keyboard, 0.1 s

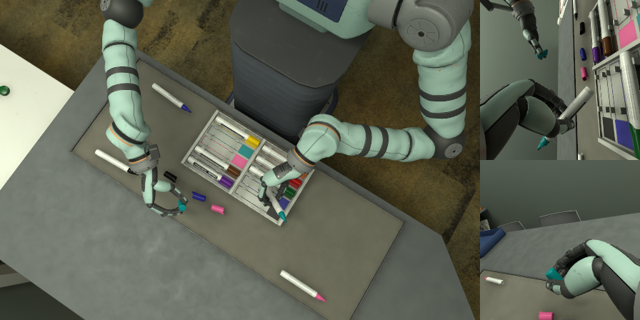R -135 933 77, 82 46 -35, -49 26 -83, 11, tips 13 27 104, 17 51 105, 3 51 105. L 77 970 97, 0 81 -59, 95 18 25, 11, tips 14 -27 105, 18 -51 105, 4 -50 106. Base. Camera 1893, 0 98 19, 100 0 0

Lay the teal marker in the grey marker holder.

R> d6 r9 k3 l8 x11 L> a27 f3 w2 k6 e6 l3 x11
